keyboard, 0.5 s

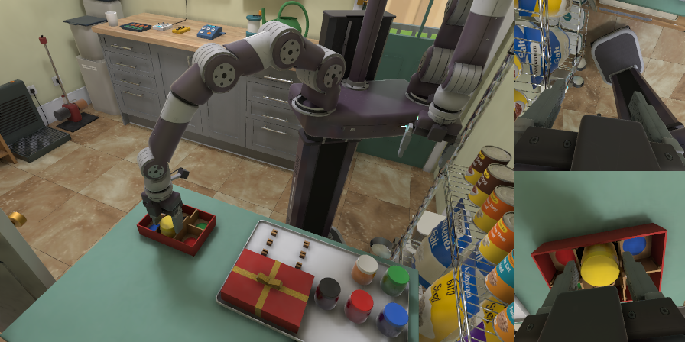R -233 669 556, 1 100 0, -92 1 39, 65. L 474 461 642, 0 100 1, -92 0 39, 94. Base. Camera 738, 3 64 77, 100 -4 0

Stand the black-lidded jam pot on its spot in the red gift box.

R> d25 r38 s11
